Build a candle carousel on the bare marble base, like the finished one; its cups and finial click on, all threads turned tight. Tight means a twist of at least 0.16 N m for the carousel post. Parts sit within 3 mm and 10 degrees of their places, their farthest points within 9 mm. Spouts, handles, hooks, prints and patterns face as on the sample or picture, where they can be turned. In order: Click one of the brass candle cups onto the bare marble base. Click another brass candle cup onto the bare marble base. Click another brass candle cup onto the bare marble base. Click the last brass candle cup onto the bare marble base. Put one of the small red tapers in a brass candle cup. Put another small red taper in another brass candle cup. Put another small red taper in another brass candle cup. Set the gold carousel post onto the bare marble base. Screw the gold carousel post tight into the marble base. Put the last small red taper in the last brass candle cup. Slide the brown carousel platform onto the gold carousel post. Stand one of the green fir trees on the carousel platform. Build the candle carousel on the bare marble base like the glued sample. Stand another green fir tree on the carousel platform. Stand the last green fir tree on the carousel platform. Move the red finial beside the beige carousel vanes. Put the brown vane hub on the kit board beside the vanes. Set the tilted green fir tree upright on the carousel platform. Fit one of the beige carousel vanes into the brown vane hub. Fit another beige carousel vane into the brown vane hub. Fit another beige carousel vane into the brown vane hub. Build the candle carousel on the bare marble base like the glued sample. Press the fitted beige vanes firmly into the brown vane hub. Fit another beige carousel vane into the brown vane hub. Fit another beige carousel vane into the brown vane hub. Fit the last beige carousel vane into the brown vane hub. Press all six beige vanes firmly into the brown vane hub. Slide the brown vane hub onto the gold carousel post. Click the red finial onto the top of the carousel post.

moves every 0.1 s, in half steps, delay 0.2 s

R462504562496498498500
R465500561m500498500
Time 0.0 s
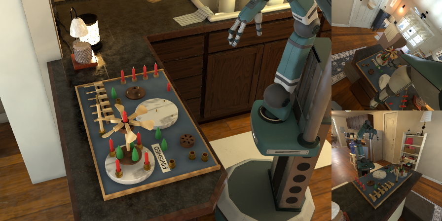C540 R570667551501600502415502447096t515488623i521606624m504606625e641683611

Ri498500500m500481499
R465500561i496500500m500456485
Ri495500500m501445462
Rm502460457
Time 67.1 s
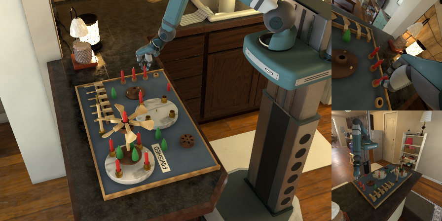C540 R474754636500600500411500545000t515535624i516557625m507544570e535622609

R522472455500494500500m500500497
R531472437500490500500
R539470423500488500500m500500497
R543468414498486499500
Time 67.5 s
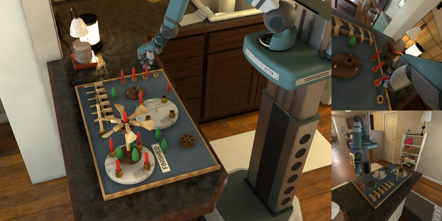C540 R477748630500600500410500543000t515535624i516557626m507544567e538615606

R542468412499486497500m500501498
R535472408498482499500
R528474404500480500500
R519478400500478500500
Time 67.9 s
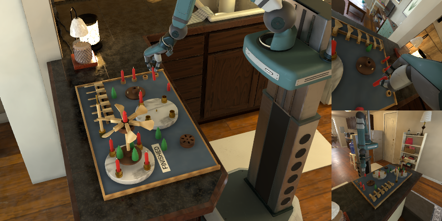C540 R486741613500600500406500534001t515535624i516557626m507544564e542606597

R512484396498478499500
R501492395498476499500
R490496394498474499500
R481502394498474499500
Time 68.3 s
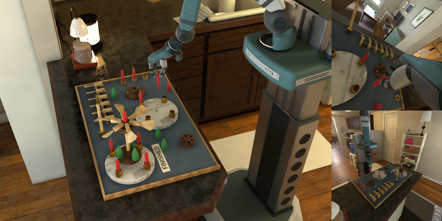C540 R491737593500600500402500519001t515535624i516557626m507545564e544600586

R474506395498476499500
R472508399500476500500
R473508406500478500500
R477506421500484500500
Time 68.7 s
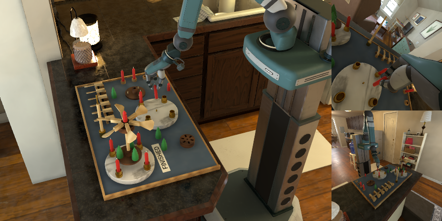C540 R487737571500600500400500500001t515535624i516557626m507545564e543600575

R481508435497488501500
R486512453499490502500
R492516471500494500500
R496514485
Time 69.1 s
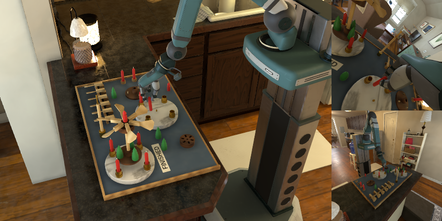C540 R482739555500600500401500487001t515535624i516557626m507545564e540603566

R498510495
hold
hold
Rt504517494m500500499
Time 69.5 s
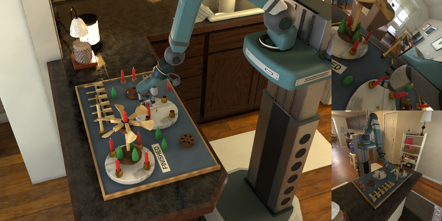C540 R481741551501600500401501484001t515535624i516557626m507545564e538606564

hold
hold
hold
hold
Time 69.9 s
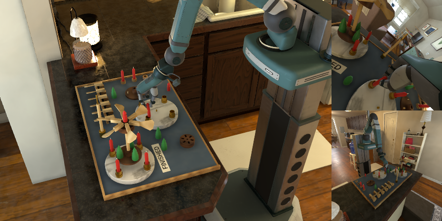C540 R481742551500600500401500484001t516535624i516557626m507545563e538606564

hold
R499502502499500506500t502523491i504477489
R496504503497502510500t503525490i505476488
R499504502498502508500t503526490i505475488
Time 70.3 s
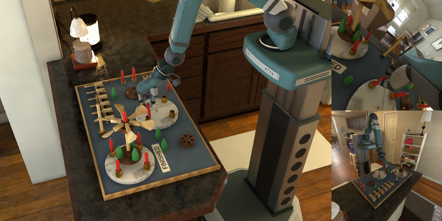C540 R481742551500600500401500484001t516535624i516557626m507545563e538606564

hold
R500504500
R500508500
R500512500
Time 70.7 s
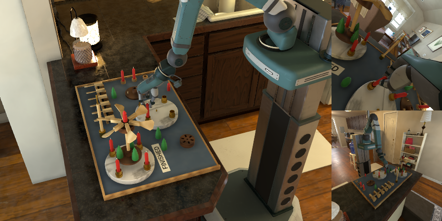C540 R480742551495600499401495485001t516535624i516556625m507545563e537607564

R500512500
R500512500
R500516500
R499518502
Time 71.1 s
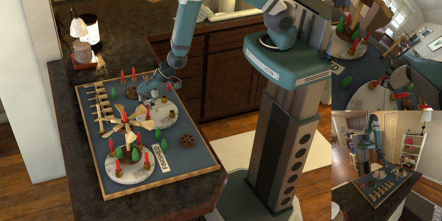C540 R480744551495600499401495485001t516535624i516556625m507545563e536609564

R499520502
R502520501
R502518501
R502516501
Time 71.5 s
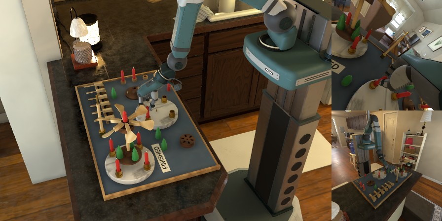C540 R480746551495600499401495485001t516535624i516556625m507545563e535611563

hold
hold
R500510500t501513495i502487495
R500506500t500501500i500499500
R500504500t500498500i500502500
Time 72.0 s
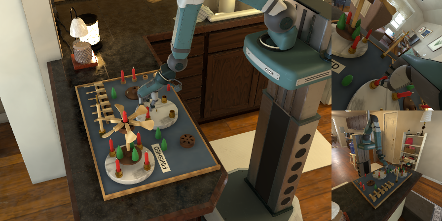C540 R480747551495600499401494485001t516535624i516556625m507545563e534611563

Rt500496500i499504500
Rt500494500i499507500m500500502
Rt500494500i500508500m500497504
R499494502t500497500i500505500m500499507
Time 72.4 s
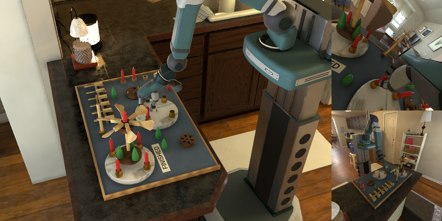C540 R480747551495600499401495485006t516532624i516560626m507545563e534611563

R499486502i500501500m500500504
R498472504t500501500m500500503
R498462508500502500500m499500502
R495466524500506500500
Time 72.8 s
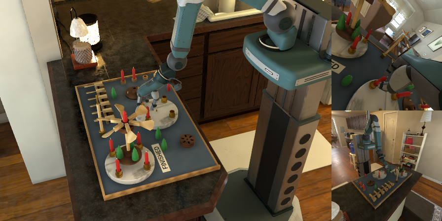C540 R480745551495600499401495485012t516527624i515566626m507543569e535610564

R491476545501510498500m500500502
R484480568501514498500m500500502
R477482587501520498500m500500502
R476482597501522498500m500500502
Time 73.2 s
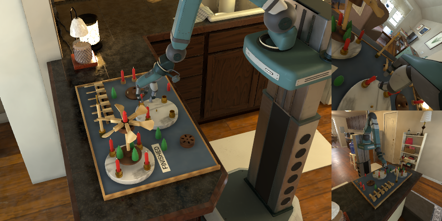C540 R479739558496600499401496490011t516528624i515565626m506543571e539605567

R475484604501522498500m500500502
R475488608501522498500m500501502
R475496608501522498500i500501500
R475502608501522498500
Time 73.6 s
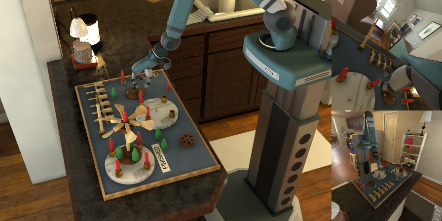C540 R474735578497600500400497506011t516528624i515565626m506543573e540603577

R475508608501520498500
R475516608501520498500
R476522606501518498500t500499500
R477524605500518500500
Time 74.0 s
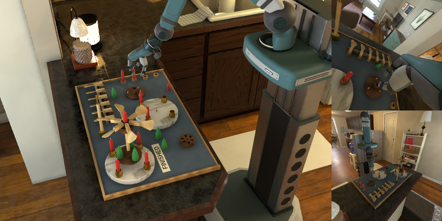C540 R468736600499600500402498522012t516528624i515566626m506544574e539605587

R478526601500516500500
R483526588500514500500
R486524573500512500500
R489522553500508500500
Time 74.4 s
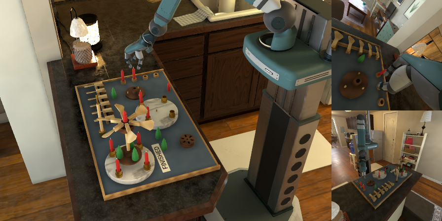C540 R463741621500600500406500534013t516527624i515566626m506544575e536613598

R494520535
R497514519502502501500
R498510508
R499504502
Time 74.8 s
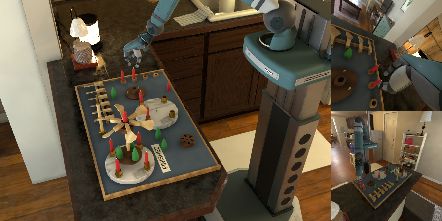C540 R461746631500600500408500539013t516527624i515566626m506544575e534620604

hold
hold
hold
hold
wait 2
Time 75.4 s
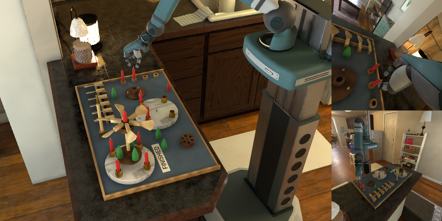C540 R461747632500600500408500539013t516527624i515566626m506544575e534621604

R500506500
R500510500
R500520500
R499530502
R499532502
R502528501498500499500t499505500i500494500
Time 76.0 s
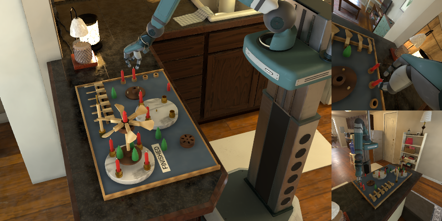C540 R461749632500600500408500539013t516527624i515566626m506544575e533622605

R500518500
R500512500t499505500i500494500
R500504500500500500500t500505500i500493500
Rt501505500i501494500
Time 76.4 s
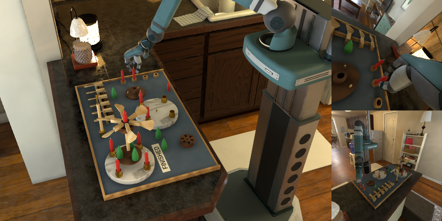C540 R461755632500600500408500539007t515531625i515562626m506544575e531627605

Rt500503500
Rt501506498i502492497m500500499
Rt501512495i502486494m500500497
Rt502518493i503482492
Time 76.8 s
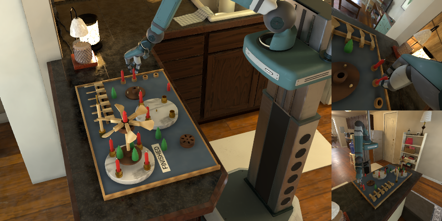C540 R461755632500600500408500539002t515533625i516558627m506544575e531627606

R500494500i503484493m500500497
R501486498i503484494m500500497
R504476496m500500497
R509470487500498500500m500500497
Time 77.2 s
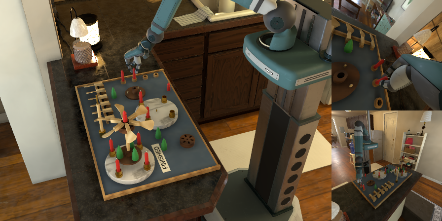C540 R461755632500600500408500539001t515534624i517556625m506544571e531627606

R520470470500496500500
R530470450500494500500i502483493m500500497
R540468433500490500500
R548466421501488498500t504516495m500500497
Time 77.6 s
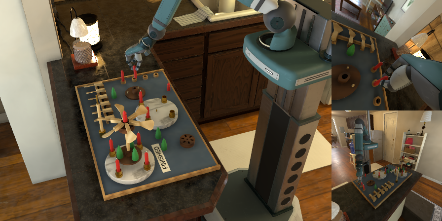C540 R463749629500600500408500538001t514535624i517557626m506544568e533621603

R552466414498488499500
R554466411498486499500m500501498
R554470411498484499500
R553476408498484499500
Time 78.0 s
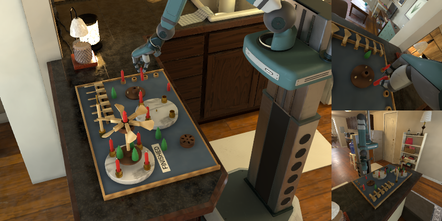C540 R473742613500600500405500531001t515535624i518557626m506544565e538610596

R554486406498482499500
R556492405501480498500
R556498405501478498500
R555502404498478499500
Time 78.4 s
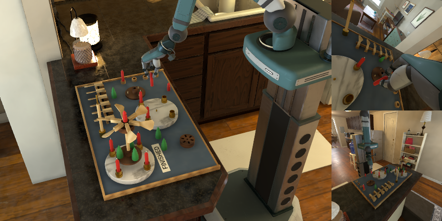C540 R485737594500600500402500519001t515535624i518557626m506545564e543601586

R554506406498478499500
R552508410498478499500
R546510422498480499500
R537510436498482499500t504517494m500500499
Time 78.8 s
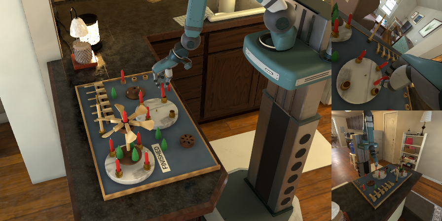C540 R497737574500600501400500503001t515535624i518557626m506545564e545598576

R525514454498488499500
R515516470498492499500
R508514484
R504512493500498500500
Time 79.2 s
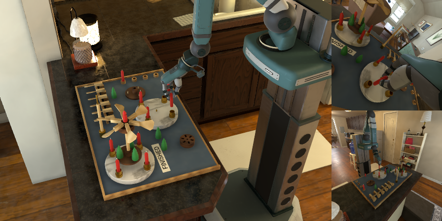C540 R505739561500600500400500490001t515535624i518557626m506545563e544599569

hold
hold
hold
hold
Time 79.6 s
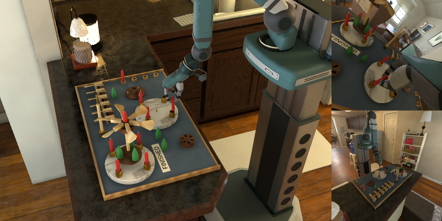C540 R506742559500600500401500488001t516535624i518557626m506545563e542601567

Rt505517494
hold
hold
R497504501500500504500t504523491i503477489
R495506502501500507500t502518494i501482493
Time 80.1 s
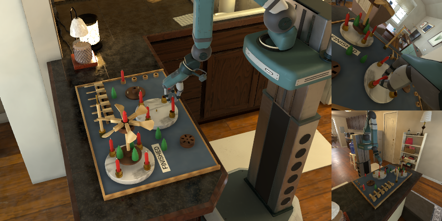C540 R506742559500600500401500488001t517535624i518557626m506545563e542601567

R496506503500500504500t501511497i501489496
R499506502
R500506500t499511497
R500508500
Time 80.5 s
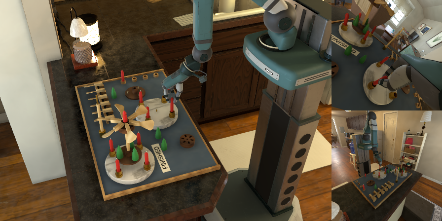C540 R505743559497600500401497488001t519535624i516557626m506545563e541603567

R500512500
R500512500
R500512500
R500516500t499514495i502485495
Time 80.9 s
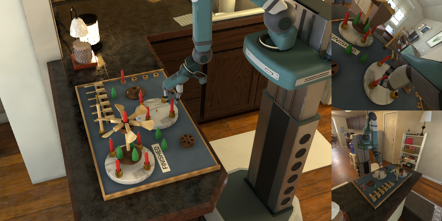C540 R505745559497600500401497488001t518534625i516557626m506545563e539605567

R500518500t499517494i503483493
R500518500t500519493i504480492
R502516501t500520492i504477490
R502516501t500523491i502475488
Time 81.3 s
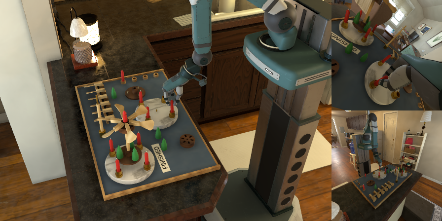C540 R505747559497600500401497488001t518535624i516557626m506545563e537607567

R502514501t503523490i499474487
Ri501475487
Rt507523491i503475488
hold
